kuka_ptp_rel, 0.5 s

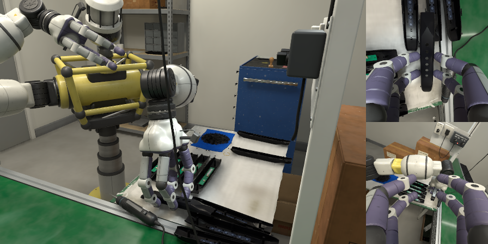R joints 108 47 -48 128 81 -80 118, 610 -137 413, 74 55 -40, 67 -66 33, 59, tips 29 -42 235, 29 42 235, -29 42 235, -29 -42 235. L joints 101 -12 -70 34 69 -93 162, 961 -97 36, 27 -4 -96, 45 -88 16, 38, tips 29 31 235, 29 -32 235, -29 -32 235, -29 32 235. Torso joints 306. Camera 1560 -431 533, -79 50 -35, 53 85 1

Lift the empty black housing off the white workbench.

R: PTP_REL {A1 -0.15, A2 -0.13, A3 -0.12, A4 -0.01, A5 -0.28, A6 0.09, A7 0.04}
R: GRIP(58.8)
L: PTP_REL {A1 0.11, A2 -0.03, A3 0.04, A4 -0.06, A5 0.02, A6 -0.08, A7 -0.02}
L: GRIP(20.1)
L: SET_thumb({thumb_x 0.0, thumb_y -6.8, thumb_z -3.5})
L: SET_index({index_x 0.0, index_y 11.6, index_z -5.3})
L: SET_middle({middle_x 0.0, middle_y 11.1, middle_z -5.5})
L: SET_ring({ring_x 0.0, ring_y -12.9, ring_z -5.9})
